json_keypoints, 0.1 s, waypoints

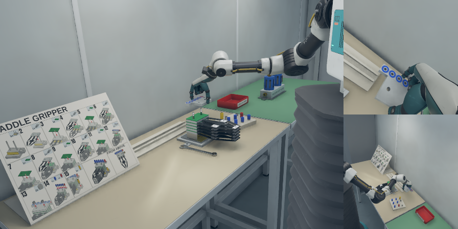R 445 -585 967, 1 0 -100, 84 -54 1, 50, tips 15 3 125, 15 92 125, 7 45 63, -10 43 56, -22 42 51. Base. Camera 425 839 1394, 11 -94 -33, -99 -9 -7
{"arm": {"points": [443.0, -584.1, 1087.5, 415.1, -565.5, 967.0, 473.9, -603.5, 967.9], "thumb": [15.2, 3.2, 124.5], "index": [14.9, 91.6, 125.3], "middle": [6.6, 45.0, 62.8], "ring": [-10.4, 42.6, 56.1], "little": [-21.9, 41.7, 51.3]}, "base": [0.0, 0.0, 0.000]}

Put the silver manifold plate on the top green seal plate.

{"arm": {"points": [457.1, -503.2, 1127.5, 434.0, -488.2, 1007.5, 480.5, -518.0, 1007.5], "thumb": [16.4, 36.5, 121.2], "index": [17.3, 57.5, 122.0], "middle": [6.6, 45.1, 62.7], "ring": [-10.2, 42.5, 56.2], "little": [-21.2, 40.8, 52.0]}, "base": [-0.1, -0.7, 0.000]}
